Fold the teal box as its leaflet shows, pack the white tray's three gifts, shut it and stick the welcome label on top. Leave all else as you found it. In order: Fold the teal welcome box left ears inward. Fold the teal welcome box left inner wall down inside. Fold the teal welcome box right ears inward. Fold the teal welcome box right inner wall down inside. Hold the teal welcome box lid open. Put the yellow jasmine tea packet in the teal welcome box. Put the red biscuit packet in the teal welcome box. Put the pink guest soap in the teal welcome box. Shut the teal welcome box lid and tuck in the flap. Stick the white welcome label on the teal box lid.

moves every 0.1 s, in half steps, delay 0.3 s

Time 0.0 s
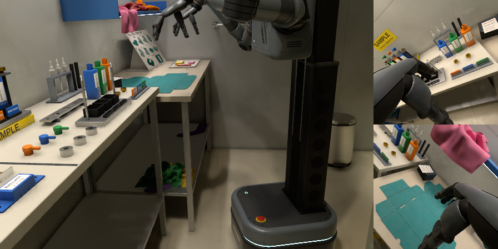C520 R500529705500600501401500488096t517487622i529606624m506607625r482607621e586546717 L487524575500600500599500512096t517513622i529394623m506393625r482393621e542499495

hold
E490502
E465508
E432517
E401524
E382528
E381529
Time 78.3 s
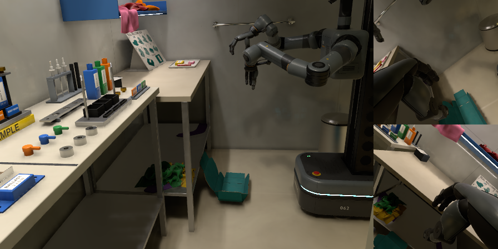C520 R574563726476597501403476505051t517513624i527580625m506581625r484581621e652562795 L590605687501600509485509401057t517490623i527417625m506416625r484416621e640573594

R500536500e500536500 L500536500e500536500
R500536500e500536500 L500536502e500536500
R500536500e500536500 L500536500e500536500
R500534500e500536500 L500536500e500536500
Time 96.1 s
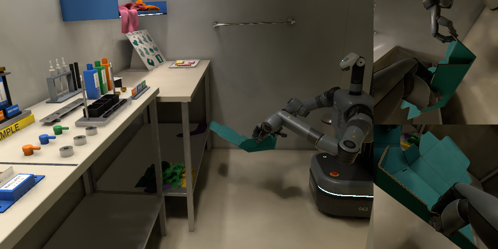C520 R629688717496600501403496522000t517538622i524551624m506552624r487552621e687674791 L595678668464589529482524405000t517462623i524448624m506449624r487451621e674659581

R500456500e500456500 L500456500e502456500
R500454500e500454500 L500454500e500454500
R500454500e500454500 L500454500e500454500
R500456500e500456500 L500454500e501454498
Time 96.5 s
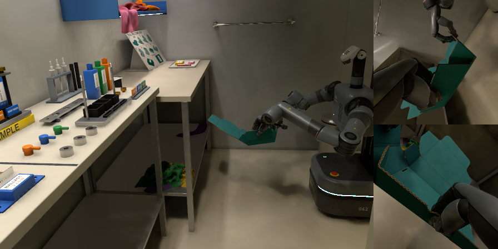C520 R629678717496600501403496522000t517538622i524551624m506552624r487551620e686664791 L595667668464589529482524405000t517462623i524448624m506449624r487451621e674649581

R500456500e500456500 L500456498e501454498
R500454500e500456500 L500454500e500454500
R500452500e498454500 L500454500e500454500
R502456500e500456500 L502456500e500456500
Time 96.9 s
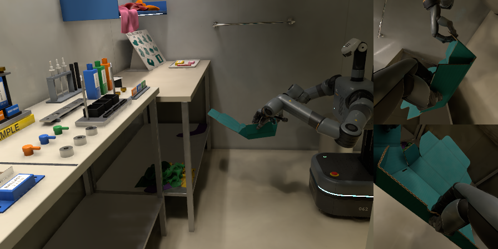C520 R629668717496600501403496522000t517538622i524551624m506552623r487551620e686654791 L595657668464589529482524405000t517462623i524448624m506449624r487451621e674639581

R502456500m500495498r500493496e500456500 L502456500e502456500
R500454500e500456500 L500454500e500454500
R500452500e498454500 L500452500e500452500
R500456500e500454502 L500456500e500454500
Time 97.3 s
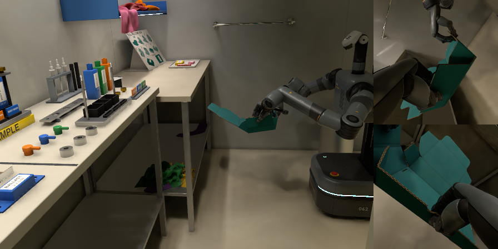C520 R629658717496600501403496522000t517538622i524551624m506552623r487551620e686644791 L595647668464589529482524405000t517462623i524448624m506449624r487451621e674629581

R500456500e500454502 L500454500e500454500
R500454502e500456500 L500454500e500454500
R500454500i498474485r500494497e500456500 L500452500e500454500
R500454500e498454500 L500452498e500454500
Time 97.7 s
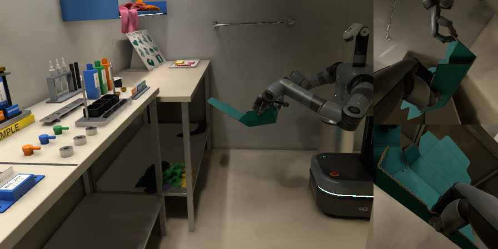C520 R629648717496600501403496522000t517538622i524551624m506552624r487551620e686634791 L595637668464589529482524405000t517462623i524448624m506449624r487451621e674619581

R500456500e500456500 L500456498e500456500
R502458500e500458500 L500458500e500456500
R500456500e500456500 L500458500e500456500
R500454500e498454500 L500454500e500454500
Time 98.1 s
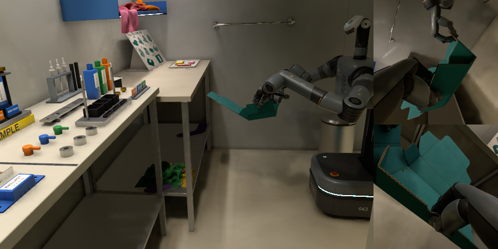C520 R629638717496600501403496522000t517538622i524551624m506553624r487551620e686624791 L595627668464589529482524405000t517462623i524448624m506449624r487451621e674609581

R500454500e500456500 L500454500e500454500
R502454500e500456500 L500454500e500454500
R500456500e500456500 L500456500e500454500
R500454500e500454500 L500454500e500454500
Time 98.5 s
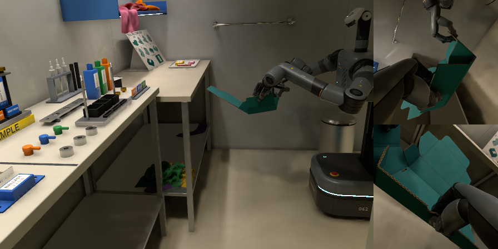C520 R629628717496600501403496523000t517538622i524551624m506553624r487551620e686615791 L595618668464589529482524405000t517462623i524448624m506449624r487451621e674600581

R500454500e500454500 L500452500e500454498
R500454500e500456502 L500454500t507463480i499518491e500454498
R500456502e500456502 L500456500e501456498
R502458501e500458500 L500458500e500458500
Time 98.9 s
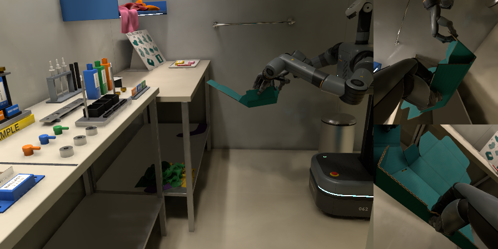C520 R629619717497600501403496523000t517538622i524551624m506552624r487551620e686605791 L595608668464589529482524405000t517462623i524448624m506449624r487451621e674590581

R502460500e500458500 L500460500e502458500
R500464500e502460501 L502464500e502458500
R500470500e502464501 L502470500e502464500
R500478500e502474501 L500478500e502474500
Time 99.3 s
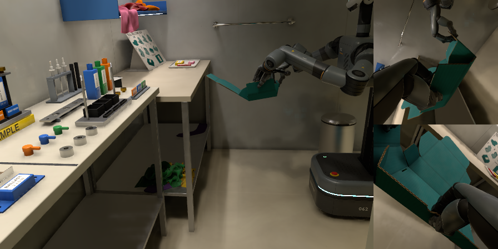C520 R629609717496600501403496523000t517538622i524551624m506553624r487551620e686595791 L595598668464589529482524405000t517462623i524448624m506449624r487451621e674580581

R500484500e500484500 L500486500e500484500
R500490500e498492500 L500490498e500490500
hold
hold
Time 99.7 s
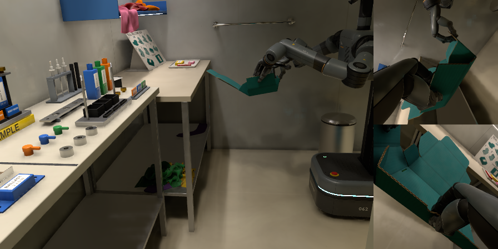C520 R629603717496600501403496522000t517538622i524551624m506552624r487551620e687588791 L595592668464589529482524405000t517462623i524448624m506449624r487451621e674573581

L500498500
hold
hold
R500496500 L500496500
R500488500e500488500 L500488500e500488500
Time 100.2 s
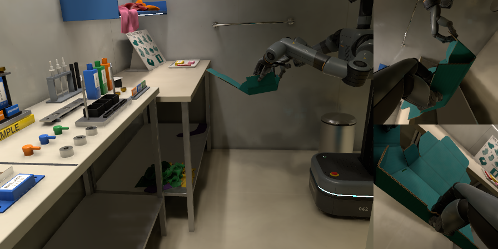C520 R629602717497600501403496522000t517538622i524551624m506553624r487551620e687587791 L595591668464589529482524405000t517462623i524448624m506449624r487451621e674572581

R500476500e500474500 L500474500e500474500
R502462500e500462502 L500462500e500460500
R502452501e498456500 L500452500e500454500
R500442500e496452499 L500444500e498452500
R500446500e496454499 L500446500e498452500
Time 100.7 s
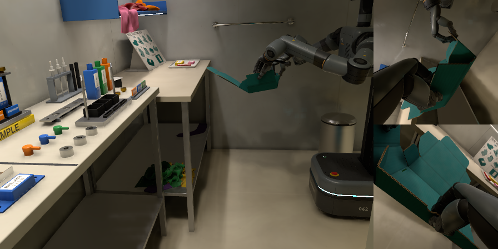C520 R629598717497600501403496522000t517538622i524551624m506553624r487551620e687584791 L595587668464589529482524405000t517462623i524448624m506449624r487451621e674569581

R500454500e498456500 L500452500e500454500
R500456500e500458500 L500456500e500456500
R500456500e500456500 L500456500e500456500
R502456500t507530485i498473484e500456500 L502454500e500454500
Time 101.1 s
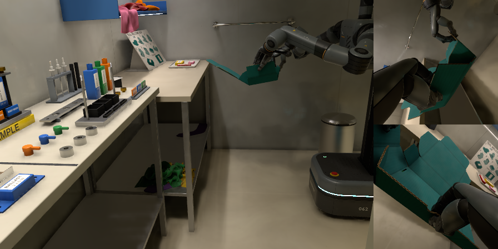C520 R629586717496600501403496523000t517538622i524551624m506553624r487551620e686574791 L595575668464589529482524405000t517462623i524448624m506449624r487451621e674559581

R502456500e500456500 L502454500e502454500
R500454500e500456500 L500454500e500454500
R500454500e500454500 L500454500e500454500
R500456500e500454502 L500456500e500454500
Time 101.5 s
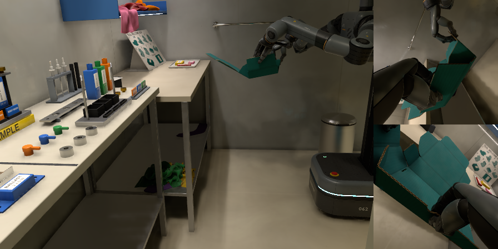C520 R629577717497600501403496523000t517538622i524551624m506552624r487551620e686564791 L595566668464589529482524405000t517462623i524448624m506449624r487451621e674549581

R502462500e502456501 L500464500e502456500
R502474500e505468503 L500476500e502468500
L500488500e502486500
Lr501510494e501496498
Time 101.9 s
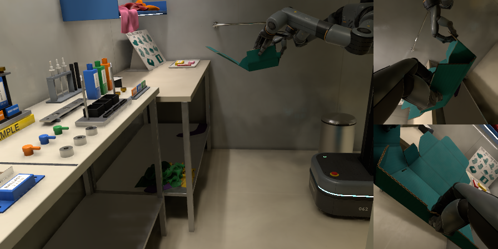C520 R629567717496600501403496523000t517538622i524551624m506552624r487551620e686554791 L595556668464589529482524405000t517462623i524448624m506449624r487451621e674539581

hold
hold
hold
E499499
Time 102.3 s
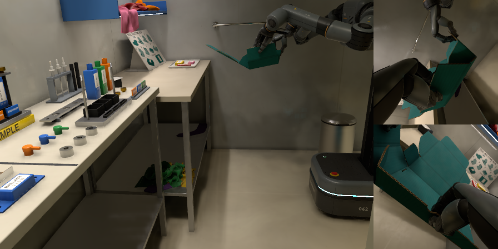C520 R629565717497600501403496523000t517538622i524551624m506552624r487551620e687550791 L595554668464589529482524405000t517462623i524448624m506449624r487451621e674535581

E494489
E486475
E482469
E486476
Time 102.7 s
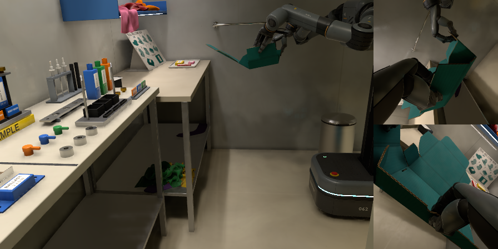C520 R629565717496600501403496523000t517538622i524551624m506552624r487551620e687550791 L595554668464589529482524405000t517462623i524448624m506449624r487451620e674535581

hold
hold
hold
Rt506530485m500495497r500495498
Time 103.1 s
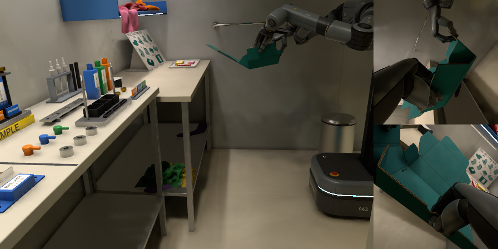C520 R629565717497600501403496523000t517538622i524551624m506552624r487551620e687550791 L595554668464589529482524405000t517462623i524448624m506449624r487451620e674535581

hold
hold
B501500500
B506500500
B514500500
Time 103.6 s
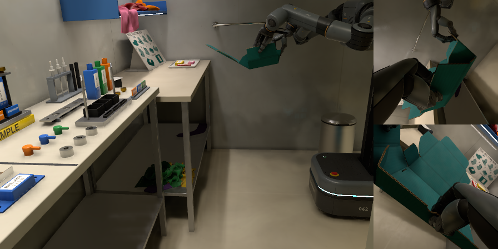C520 R629565717497600501403496523000t517538622i524551624m506552624r487551620e687550791 L595554668464589529482524405000t517462623i524448624m506449624r487451620e674535581

R496500501 B524500500
B534500500
B543500500
B550500500
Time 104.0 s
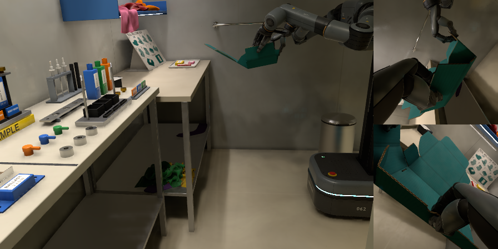C520 R626565718496600501403496523000t517538622i524551624m506552624r487551620e684550791 L592553668464589529482524405000t517462623i524448624m506449624r487451620e672535581

B556500500
B561500500
B566500500
B568500500
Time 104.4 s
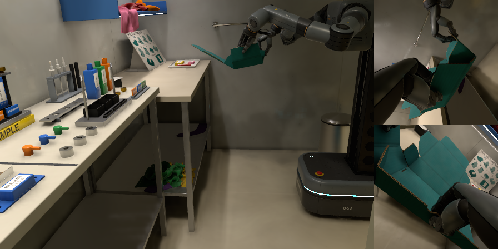C520 R606565721496600501403496523000t517538622i524551624m506552624r487552620e667550794 L572554671464589529482524405000t517462623i524448624m506449624r487451620e654535584

B568500500
B568500500
B566500500
Lr501508495 B562500500
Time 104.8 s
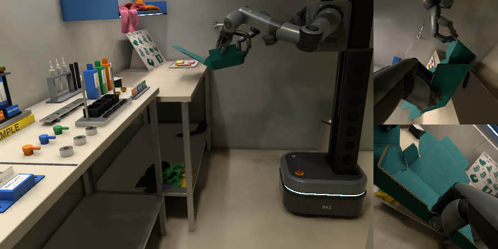C520 R577565726497600501403496523000t517538622i524551624m506552624r487552620e639550799 L543554676464589529482524405000t517462623i524448624m506449624r487451620e626535588

B558500500
B552500500
B544500500
B536500500
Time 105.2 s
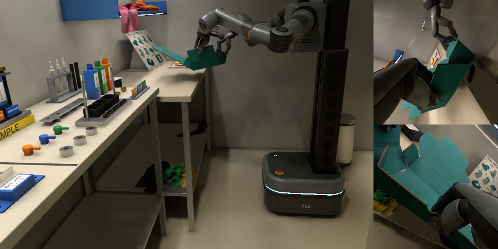C520 R549565730497600501403497523000t517538622i524551624m506552624r487552620e611550803 L515554681464589529482524405000t517462623i524448624m506449624r487451620e598535593

B527500500
B518500500
B508500500
hold
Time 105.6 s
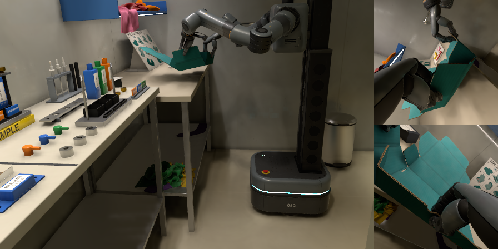C520 R531565733497600501403497523000t517538622i524551624m506552624r487552620e591550807 L497554684464589529482524405000t517462623i524448624m506449624r487451620e578535596

hold
R502500499 L502500499 B500500500
R498514501e500514500 L498514501e500514500
R498530501e500530500 L498532501e500530500
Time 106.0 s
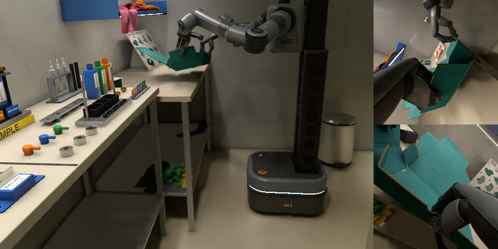C520 R528565734497600501403497523000t517538622i524551624m506552624r487552620e586550807 L494554684464589529482524405000t517462623i524448624m506449624r487451620e574535597

R500538500e500538500 L500538500e500538500
R502530499e498534501 L502530499e500532500
R502516499e498520501 L502516499e500518500
hold
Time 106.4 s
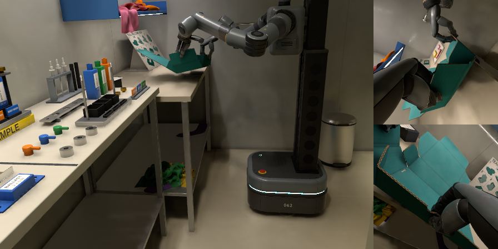C520 R528570734497600501403497523000t517538622i524551624m506552624r487552620e586553807 L494559684464589529482524405000t517462623i524448624m506449624r487451620e574538597

hold
hold
L500500500
hold
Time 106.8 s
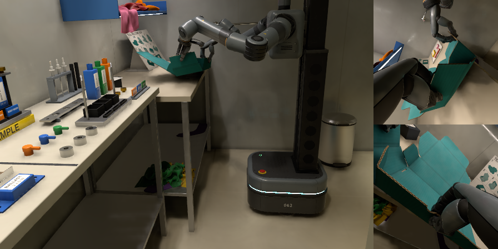C520 R528573733496600501403496523000t517538622i524551624m506552624r487551620e586558807 L494562684464589529482524405000t517462623i524448624m506449624r487451620e574543597

R500502500 L500502500
R500506500 L499504498
R499510498 L501510497
R499516498 L501516496500498500500t506463480r500507496
R497518499500498500500 L501518496500496500500
R497520499 L500518494
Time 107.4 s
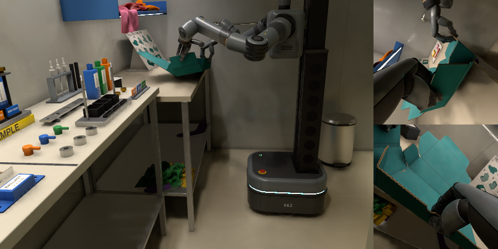C520 R528573733496600501403496523000t517538622i524551624m506552624r487551620e586558807 L494562684464589529482524405000t517462623i524448624m506449624r487451620e574543597

R499520498499498498500 L500520494
R499520496 L498520494501496502500
R497522497 L498518494
R497522497500498500500 L501518496
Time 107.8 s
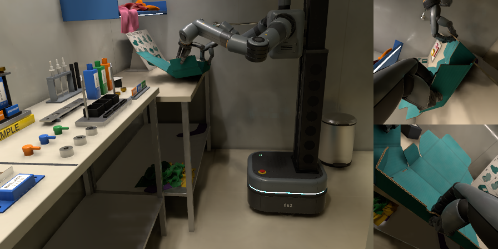C520 R528577733496600501402496521000t517538622i524551624m506552623r487551620e587559808 L495566683464589529483524404000t517462623i524448624m506449624r487451620e575544596

R499520498 L501518496t506463479r500505497
R497520499 L501518496499496498500
R497518499 L499514496
R500514500497498499500m500497499r500497499 L499510496
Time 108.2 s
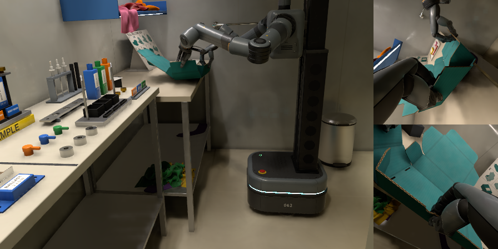C520 R527581732497600501402496520000t517537622i524551624m506552623r487550619e588560807 L495570682463588528484524404000t517462623i524448624m506449624r487451619e577546596

R500510500 L499506498t506462479i499517491r500504498
hold
hold
Lt505466483i499515493r500503499
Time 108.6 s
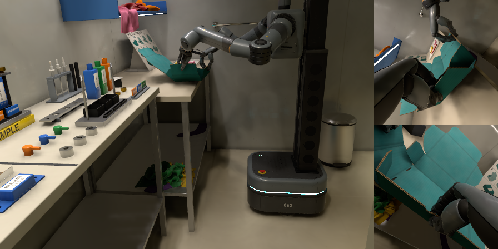C520 R527584732496600501402496519000t518537622i524551624m506552623r487550619e589561807 L495574681462588528485524404000t517462623i524448624m506449624r487451619e578547595

R501506502 L500500500t502483494i499507497m500505498r500501499
R501508502 L500502500t500501500i500499500m500499500r500500501
R501508502 L500504500r500499500
R501506502 L500504500t500501500i500498500m500498500r500498500
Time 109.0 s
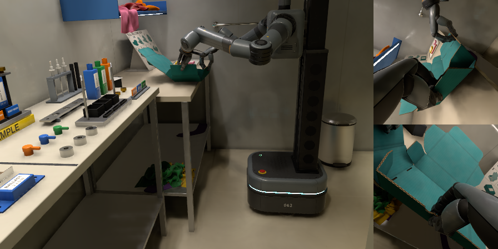C520 R527584732496600501402496519000t518537622i524551624m506552623r487550619e589562807 L495574681462588528485524404000t517462623i524448624m506449624r487451619e578547595

R501506502 Lt500501499i500498500m500498500r500498500
L498500501t500503499i500496500m500496500r500496500
Lt500509499i501490500m500489500r499490501
L502496499t500513500i501485500m500486500r499488501
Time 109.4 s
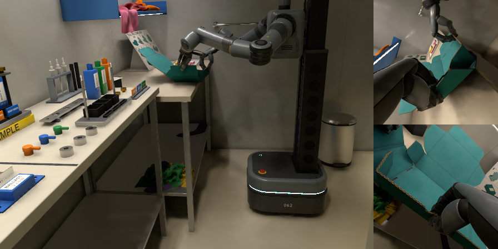C520 R527585731496600501402496519000t518537622i524551624m506552623r487550619e589562807 L495575681463589528486524404002t517465624i524446624m506447624r487449619e578547595

L505490496t500516501i502482501m500482501r499485501
L510476493t500517501i502481501m500481501r499483501
L515462489i501485500m500484500r498481501
L517456482499502496500
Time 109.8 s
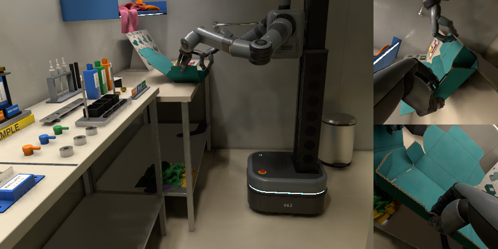C520 R527585732497600501402496519000t518537622i524551624m506552623r487550619e589562807 L495574681463589528486524404024t517475623i525434624m506435624r486438620e578547595

L517458474498504488500t500503500e505470488
L509468462497508476500i500499500m500499500
L501480449494512466500r500499500
L497494444494514460500
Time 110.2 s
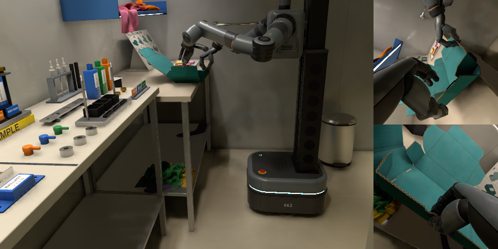C520 R527585732497600501402496519000t518537622i524551624m506552623r487550619e589562807 L498566677465590527486524404056t517489624i527417624m506417625r484418621e580543593

L497506444496514459500
L500528458498512467500
L502550472502508479500
Rt505531485r500498499 L502568485503502489500
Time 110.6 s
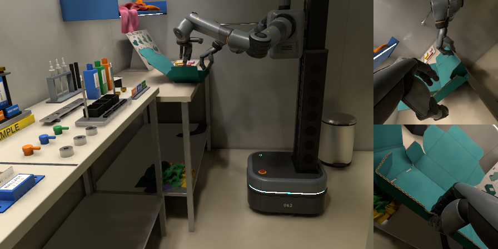C520 R527585732497600501402496519000t518537622i524551624m506552623r487550619e589562807 L500563666491596526484524404057t517490624i527416624m506416625r484417621e576539595

L503574495505500496500
L504562499506500498500e510518499
L502542499e506512500
L499520498
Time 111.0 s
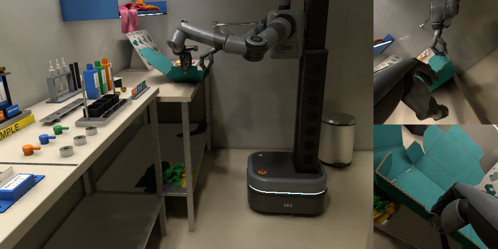C520 R527585732497600501402496519000t518537623i524551624m506552623r487550619e589562807 L501574661505596528483528406057t517490624i527416624m506416625r484417621e572543598

Rr500499500
hold
L501500502
hold
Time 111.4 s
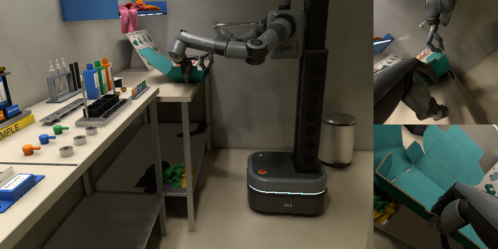C520 R527585732497600501402496519000t517537623i524551624m506552623r487550619e589562807 L501582660506595530483531406057t517490624i527416624m506416625r484417621e574547598

R501502502501500502500 L504504505502500499500
R503502501499500504500 L510510512502498499500
R504504501500498506500 L517516520503498501500
R506504500500496506500 L523518526503498501500
R506504500500496508500 L523518528504496499500
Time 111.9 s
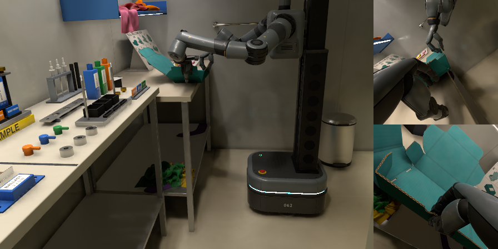C520 R527585732496600502402496519000t517537623i524551624m506552623r487551619e589562807 L502582661506595530483531406057t517490624i527416624m506416625r484417621e574547598

R506504498500496508500 L522514529502496499500
R504504499500496506500 L515500529498498501500
R502502499499498504500 L511486528494500500500
R502502499 L508478531492500500500
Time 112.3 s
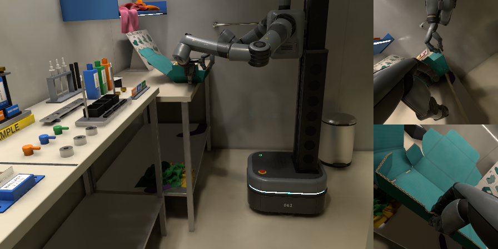C520 R528585732490599502402490517000t517537622i524551624m506552623r487551619e591562809 L506586666505594532485533407057t517490624i527416624m506416625r484417621e577549597

R500502500 L506474534492500500500
R498502501498498494500 L506472540492500502500
R494502502496498489500 L507476542494500502500e483488507
R490502503496498480500e489490499 L507480542496500501500e483488507
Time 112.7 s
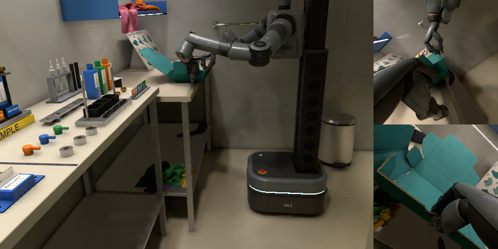C520 R528586732486599503402486515000t517537622i524551624m506552623r487550619e592562809 L509584672505596529486529405057t517490624i527416624m506416625r484417621e577548596

R490502503497498476500 L506484540496500501500
R489502504496498474500 L507488536
R489502504494498473500 L506492532497500499500
R489502504493498471500 L503494522
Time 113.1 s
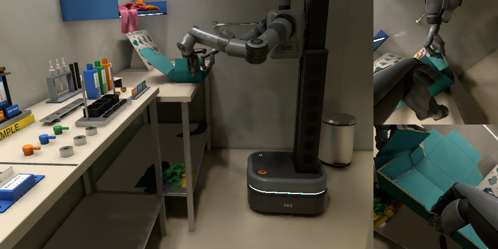C520 R527585732494600501401494515000t517537623i524551624m506552623r487550619e590561809 L510579681503597524486524404057t517490624i527416624m506417625r484417621e574546598

R490502503495498472500 L502494514498500501500m500498500
R492502502497500476500 L500496508496500501500
R494500502496500480500 L500496506
R496500501496498489500 L499494511496500501500
